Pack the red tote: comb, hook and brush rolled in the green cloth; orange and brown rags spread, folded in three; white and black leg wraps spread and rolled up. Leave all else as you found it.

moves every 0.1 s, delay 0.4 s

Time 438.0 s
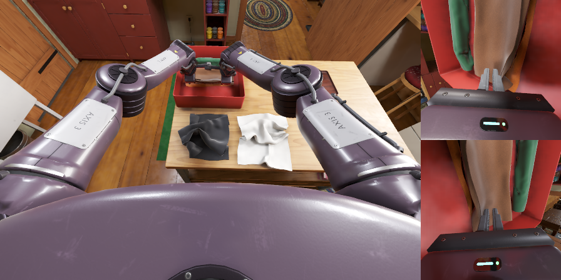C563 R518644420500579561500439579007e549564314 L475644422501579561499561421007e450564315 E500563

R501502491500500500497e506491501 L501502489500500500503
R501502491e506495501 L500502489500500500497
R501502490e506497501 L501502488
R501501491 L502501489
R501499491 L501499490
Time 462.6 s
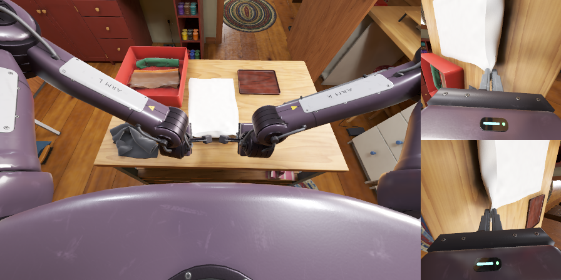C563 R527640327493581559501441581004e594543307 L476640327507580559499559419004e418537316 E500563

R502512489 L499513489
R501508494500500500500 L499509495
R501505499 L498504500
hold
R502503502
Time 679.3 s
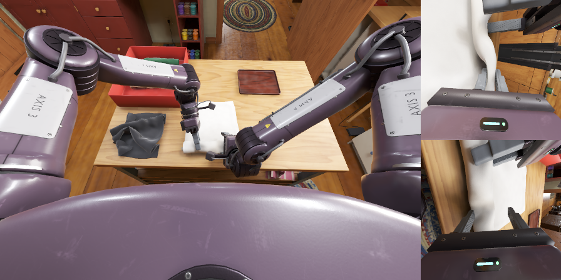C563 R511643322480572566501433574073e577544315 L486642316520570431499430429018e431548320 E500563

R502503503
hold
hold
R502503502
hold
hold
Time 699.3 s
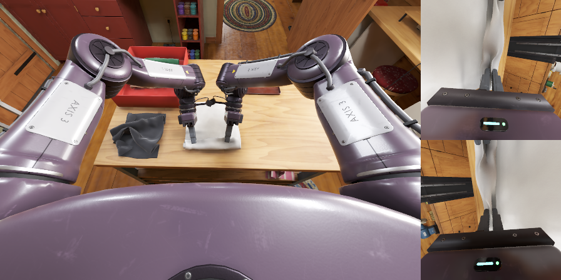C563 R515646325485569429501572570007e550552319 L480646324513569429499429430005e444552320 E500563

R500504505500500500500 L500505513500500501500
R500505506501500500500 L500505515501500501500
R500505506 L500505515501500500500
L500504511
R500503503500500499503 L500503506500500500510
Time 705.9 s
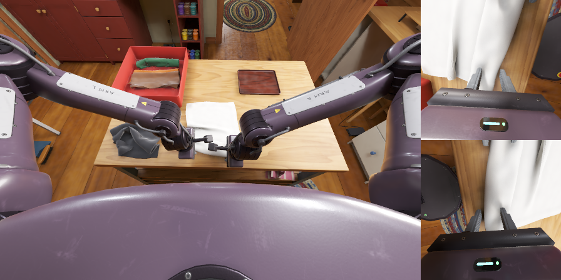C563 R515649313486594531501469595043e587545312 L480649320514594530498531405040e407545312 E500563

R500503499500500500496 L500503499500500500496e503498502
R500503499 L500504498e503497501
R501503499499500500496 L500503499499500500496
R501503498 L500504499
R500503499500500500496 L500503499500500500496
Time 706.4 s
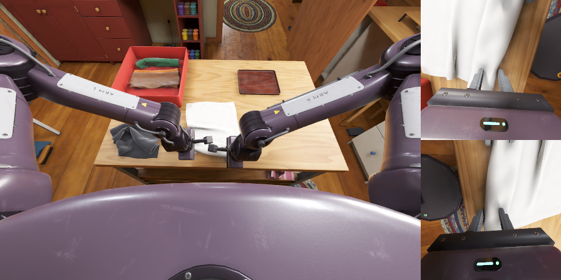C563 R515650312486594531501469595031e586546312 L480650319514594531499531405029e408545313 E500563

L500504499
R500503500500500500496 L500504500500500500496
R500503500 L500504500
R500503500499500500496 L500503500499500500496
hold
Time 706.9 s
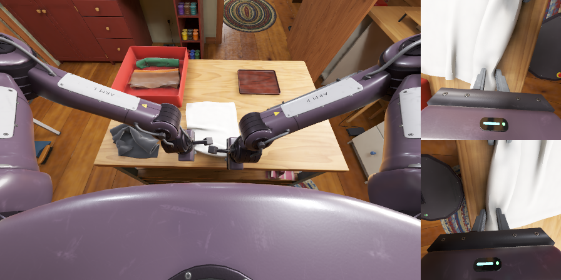C563 R515650311486594531501469595024e586546312 L480650318514594531499531405022e408545313 E500563

R501502501499500499496 L500503501499500500496
Re494496503
R501503501500500500496 L500503501500500500497
hold
R501503501499500500497 L500504501499500500497
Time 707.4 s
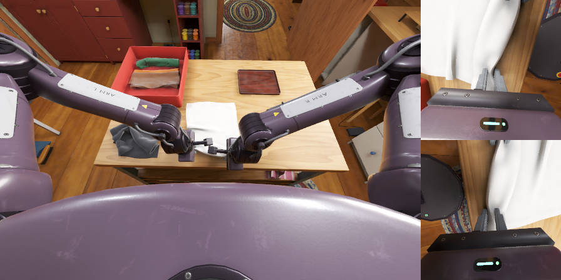C563 R515650310486594531501469595014e586546312 L480650318514594530499531405013e408545313 E500563

hold
R501503502500500500497
hold
R501503501499500500497 L500504501500500500497
R501503502499500499506
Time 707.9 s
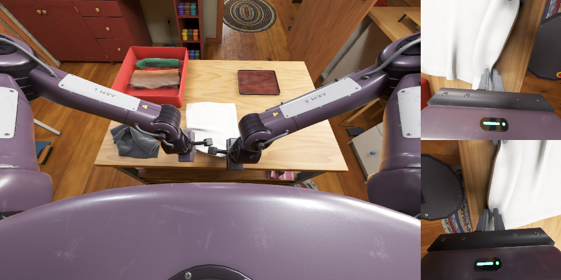C563 R515650311486594531501469595011e585546312 L480650318514594531498531405008e408545313 E500563

R501503502500500499506 L500505501499500500500
hold
hold
R502502500498500500500 L501503495498500500506
R503501499496500500500 L502502490496500500500
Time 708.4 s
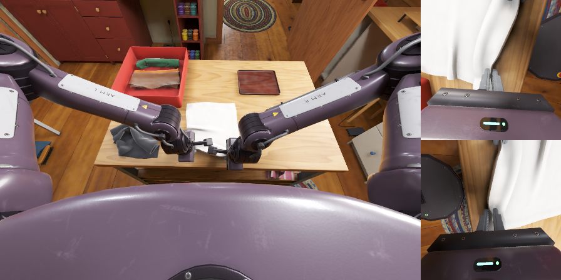C563 R515650311486594531501468595010e585546313 L480650318514594531498532405006e408545313 E500563

R504500499496500500500 L503501487496500500500
R503500499497500500500 L503500487496500500500
R503499499497501500500 L502500487496500500500
R503499499496501500500 L502499487496500500500
R502497497492500500500 L503497489492500500500
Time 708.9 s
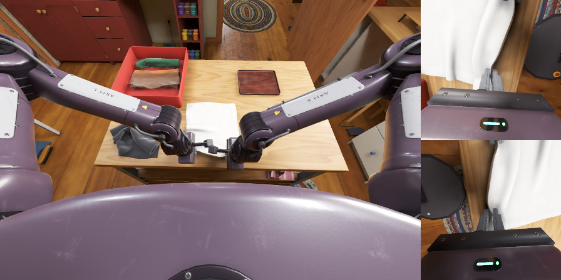C563 R515649310486595528501472596010e587545311 L481650314514595528498528404006e409545313 E500563

R502495496488500500506 L503495492488500500500
R502495499487500500500 L501495498487500500500
R500496503487500500500 L500496503487500500500
R500495505487500500500 L500496505487500500500
R500495505488500500506 L500495505488500500500e501491499
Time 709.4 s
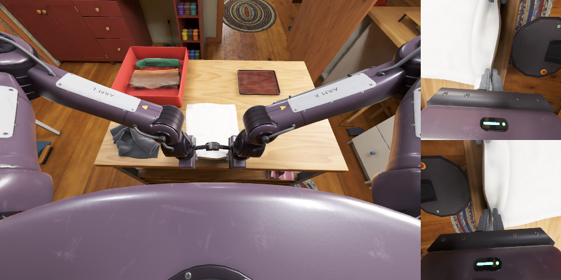C563 R517647308486598516502484599009e590543310 L482647308514598516499516401005e408545313 E500563

R500495505488500500500 L500495505488500500500e501492499
R500496505487500500500e498494500 L500495505488500500500
R500497506487499500500e494493502 L500496507487500500500
R499498509487500500500e493496503 L500498509486500501500
R500499509486500500500e494501503 L500500509486500501500
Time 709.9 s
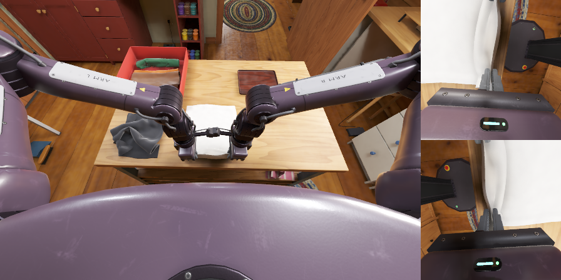C563 R517643309486599493502507600008e591541308 L482643309514599492498492400005e407542312 E500563

R500499510486500500500 L501499510486500500500
R500498510486500500500 L500498510486500500500
R500498510486500500500 L500498510486500500500
R500502512485500500500 L500502511486500500500
R500505514484500500500 L500505514485500500500
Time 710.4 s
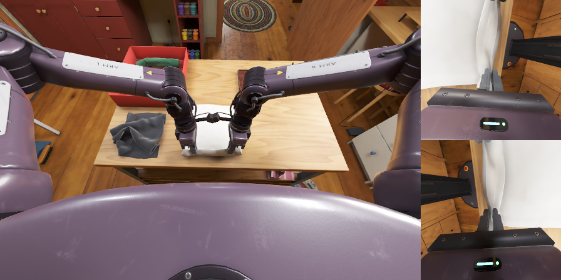C563 R517641313485594468501532595008e586541311 L482641313513594467499467406005e412542314 E500563

R500506515484500500500 L499507516484500500500
R500506515485500500500 L500507516484500501500
R500508514488500500500 L500508513488500501500
R500510512491500500500 L500509511491500500500
R500511510493500499500 L500511511493499500500
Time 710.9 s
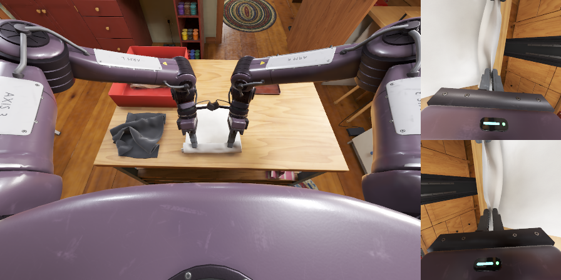C563 R517641319485581443501558581008e573544316 L482641319513581443499442418005e425546318 E500563

R500511510494500499500 L500511512494499500500
R500507508496500500500 L500508508496500500500
L500504505
hold
hold
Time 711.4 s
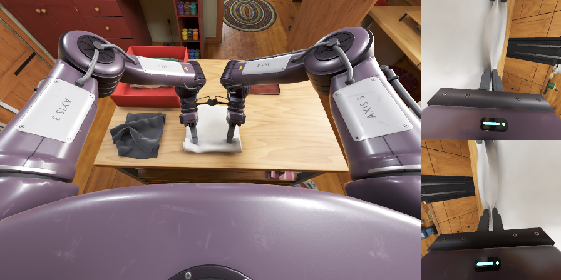C563 R517645324485570430501571571008e554550319 L482645324513570430500429430005e444552320 E500563

hold
R500504505 L500504505499500500506
R500506508 L500506508
R500507508 L500506509
R500506508 L500506509
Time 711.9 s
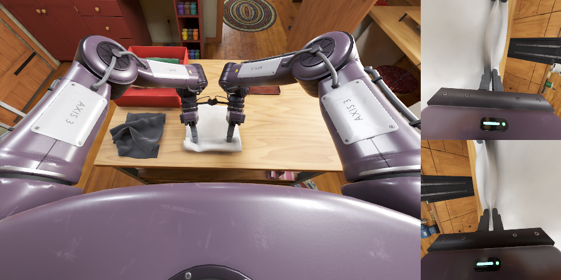C563 R517645325485569429501572570008e553551319 L482646325513569429499428430005e446552320 E500563

hold
R500503504500500500490 L500504504500500500510
L500503503500500500504
R500502503499500500510 L500503503500500500510
R500502502499500500507
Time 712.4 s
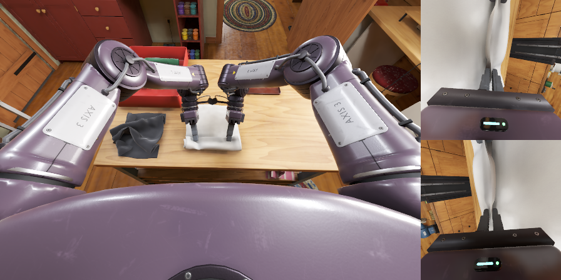C563 R517647327485569429501572570008e549552319 L482647327513569428499428431005e451554319 E500563

R500502502 L499502503
hold
hold
hold
hold
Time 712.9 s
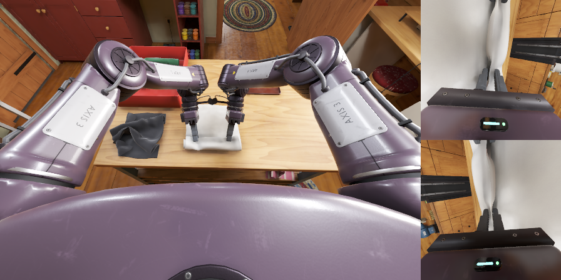C563 R517647327485569429500572570018e549552319 L482647327513569429499428430008e450554319 E500563

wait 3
R500502504 L500503504
R500501507502500499500 L500501507502500501500
R500499511505500499503 L500500511505500501503
R500498513506500500500 L500499513506499500500
R500498512506500500507 L501498513505500500507
R500495511508500500500 L500494512508500500500
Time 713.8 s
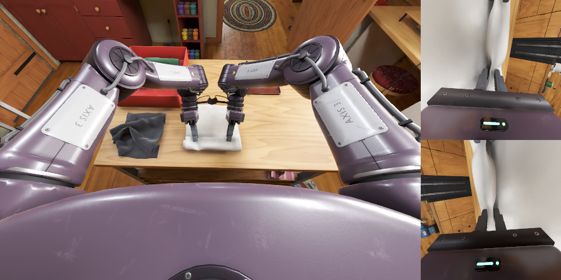C563 R517646327485569429501571570015e549552319 L482647327513569429499428430015e450553319 E500563

R500491511510500500507 L500491511511500500504
R499489510512500500500 L500488511512500500500
R499489509512500500503 L500489509512500500503
R500491503513500500500 L500492504513500500500
R500494497514500500504 L500494498513500500504
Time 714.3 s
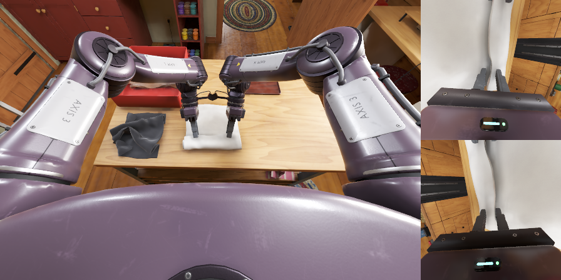C563 R517643332485579440501561579026e558546319 L482644332513578439500439421026e440548320 E500563

R500495495514500500500e538484488 L501494495514500500500e463484490
R500495495514500500503 L500494494514500500503
R500494494513500500500 L500495494514500500500
R500495494513500500504 L500495495513500500504
R500494495514500500500 L500494495513500500500
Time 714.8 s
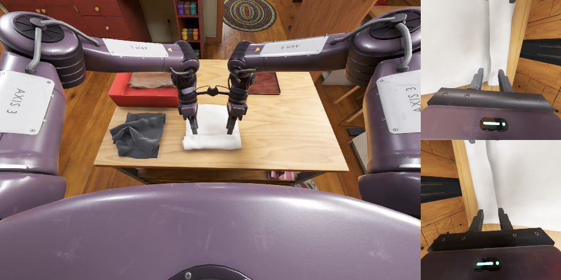C563 R517638333486591462501539592033e576539315 L482638333513591461499461408033e423541317 E500563

R500495494514500500500 L500495494514500500500
R499498493513500500500 L500498493514501499500
R500503493512500500500 L500502493513501500500
R500505493513500500500 L500505492512500500500
R500505492513500500500 L500505492512500500500
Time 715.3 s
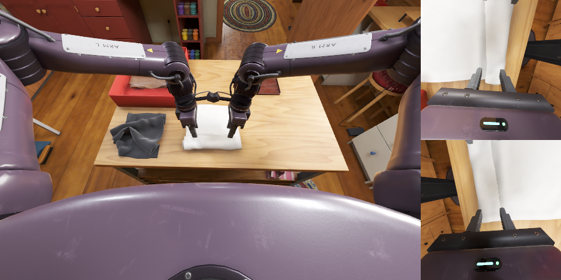C563 R517634329486599490501510600040e587535309 L482634329513599490499490401040e411537313 E500563

R500504492512500500500e505495495 L500505492512500500500e496495497
R500504492512500500503e502495497 L500504492513500500503
R500503492513500500500 L500503492513500500500
R500503492512500500500 L500503493512500500500
R500503495507500500500 L500503496507500500500
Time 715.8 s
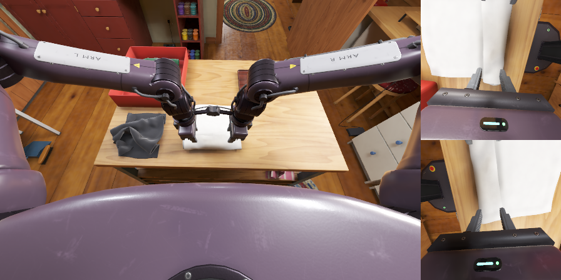C563 R517634325486598513501487599040e592534307 L482634325514598512498512401040e407536311 E500563

hold
hold
hold
hold
hold
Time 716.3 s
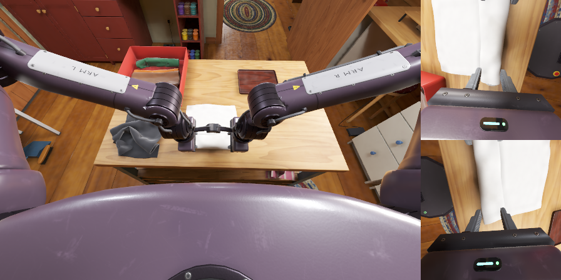C563 R517635321486594531501469595043e592535307 L482635321514594531499531405043e407536311 E500563

hold
R500510501 L500510500
R500518500 L500518499
R500520499 L500520499
R500519500 L500519500
R500516501 L499516501
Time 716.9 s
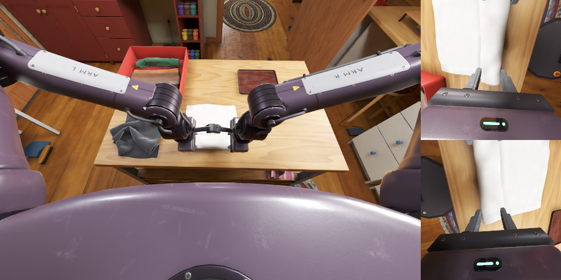C563 R517636321486594531501469595043e591535308 L482636321514594530499531405043e408537312 E500563

R500512502e496502503 L500512502e504502502
R500511503 L500511503
R500511503 L500511503
R500511503 L499511503
R500510503 L500510503
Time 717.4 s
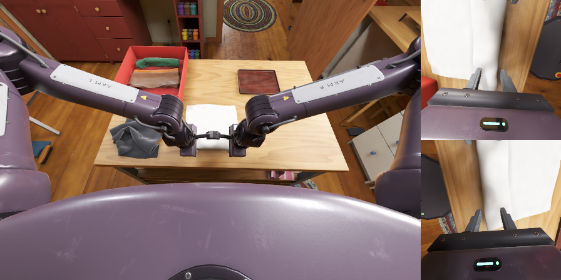C563 R517645320486594531501469595043e590541309 L482645321514594530499531405043e409542313 E500563

hold
R500503501500500500496 L500503501500500500496
hold
R500503500 L499503500
R500503499 L499503499
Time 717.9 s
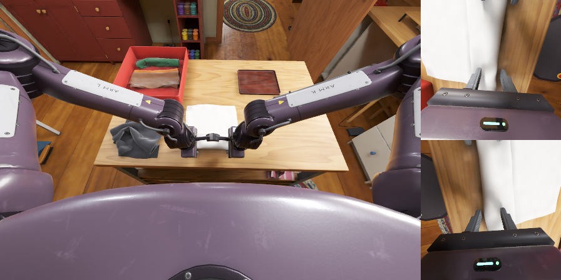C563 R517649321486594531501469595043e589543310 L482649322514594530499531405043e410545314 E500563

L500503499500500500496
R500503499500500500496 L500504499
R500503498 L500503499499500500496
R500503498499500500496 L500504498
R500504499 L500503499500500500496
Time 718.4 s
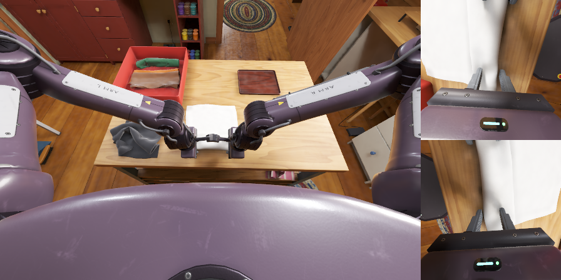C563 R517649321486594531501469595039e589544310 L482649321514594531499531405035e410545314 E500563

R500504500500500500496 L500504498
R500504499 L500504499499500500496
R500504499499500500496 L500504499499500500500
R500504498 L500504499500500500496
R500503500499500500496
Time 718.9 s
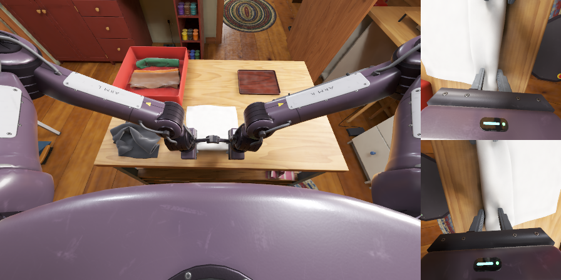C563 R517650320486594531501469595028e589544310 L482650320514594531499532405028e410545314 E500563

L499504499499500500496
R500504501500500500496
L499504500499500500496
R500504500499500500496
L499505501499500501496
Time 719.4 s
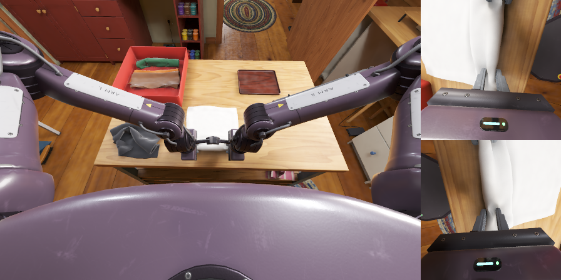C563 R517650319486594531501469595019e589544310 L482650320514594531499532405020e410546314 E500563

R500504501499500499496
hold
R501504502499501500496
L499504501499500500496
R501505502499500500500
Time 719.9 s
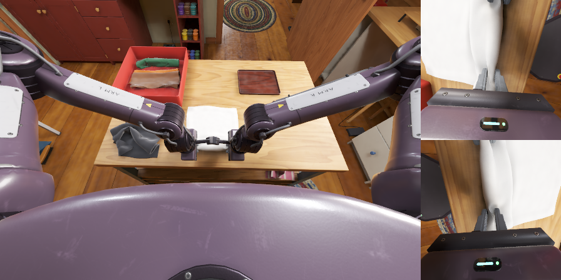C563 R517650319486594532501468595015e589544311 L482650320514594531499532405017e410546314 E500563

L499505501499500500506
R501504502499500500496
hold
hold
R500503495498501499500 L499503493497500500500
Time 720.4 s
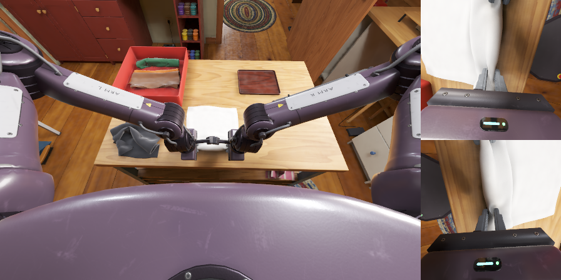C563 R517650319486594531501469595014e589544311 L482650320514594531499532405015e410545314 E500563

R500501487496501499497 L499501486495500500500
R501500483495500500497e499495500 L499500484494500501506
R501498484494500500500 L500499483494500501500e504495501
R501496487491500500497 L500497486491500500500e499493499
R500495491487500500500 L500495491488500500506e497492498
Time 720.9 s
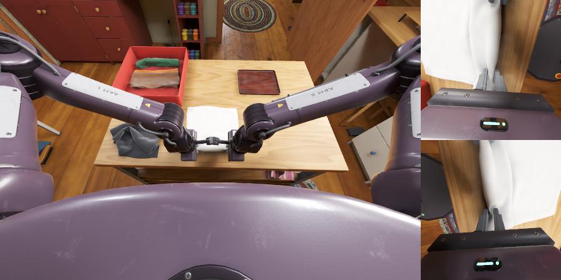C563 R517649316487595529502471596011e589544310 L482649316514595528499529404015e409545313 E500563

R499495498486500500500 L500495498487500500500
R500496503487500500500 L500495503487500500506
R500495505488500500500 L501494505487500500500
R500494505488500500500 L500494505488500500500
R500494504488500500500 L500494504488500500500
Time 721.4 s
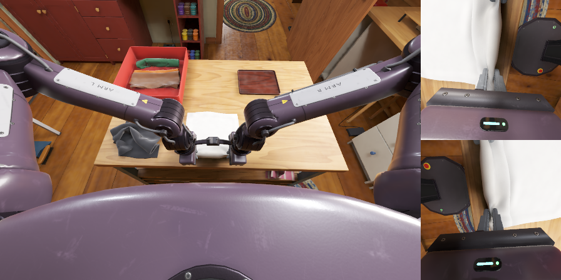C563 R517646310486598511501489599008e590541309 L482646310514598511499511401013e408543313 E500563

R500495505487500500500 L500495505488500500500
R500497507487500500500 L500497507487500500500
R500498509487500500500 L500499509486500500500
R499499510486500500500 L500499510486500500500
R500499510486500500500 L500498510486500500500
